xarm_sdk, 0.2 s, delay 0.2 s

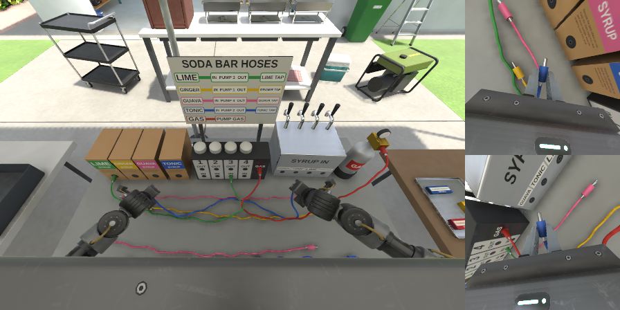R 428 -266 158, 61 2 -79, -50 -76 -41, 16. L 423 375 86, 48 23 -84, 70 -68 21, 16. Base. Head 0 54. Camera 123 1 823, 58 0 -81, 0 -100 0
right.set_servo_cartesian([427.6, -266.0, 157.5, -152.5, -27.0, -46.6])
right.set_gripper_position(127)
left.set_servo_cartesian([422.8, 375.0, 86.3, 165.7, -29.4, 53.1])
left.set_gripper_position(124)
base.move(0.0, 0.0, 0.0)
head.move(0.2, 54.3)

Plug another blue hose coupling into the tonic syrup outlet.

right.set_servo_cartesian([433.6, -161.2, 153.7, -146.0, -23.6, -36.5])
right.set_gripper_position(2)
left.set_servo_cartesian([428.5, 350.8, 88.2, 165.0, -30.0, 41.3])
left.set_gripper_position(3)
